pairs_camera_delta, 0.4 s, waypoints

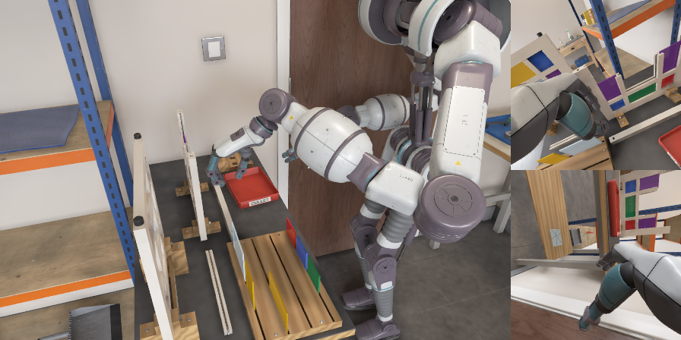R 189 -75 1615, -42 30 86, -78 37 -51, 119, tips 21 -14 152, 30 130 154, 6 130 154. L -73 18 1062, -7 80 60, 96 -10 25, 32, tips 30 -31 153, 30 -84 154, 5 -84 154. Base. Camera 774, -4 -85 -53

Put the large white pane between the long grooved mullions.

R: position x=+0 y=+0 z=+0 rotation rx=+0.1 ry=+0.0 rz=+0.0 thumb thumb_x=+0 thumb_y=+0 thumb_z=+0 index index_x=+0 index_y=+0 index_z=+0 middle middle_x=+0 middle_y=+0 middle_z=+0 | L: position x=+23 y=+125 z=-67 rotation rx=-6.1 ry=+0.5 rz=-0.8 grip=-1 thumb thumb_x=+1 thumb_y=+1 thumb_z=+0 index index_x=+0 index_y=+0 index_z=+0 middle middle_x=+0 middle_y=+0 middle_z=-1 | base forward=+0 left=+0 turn_left=+0.0
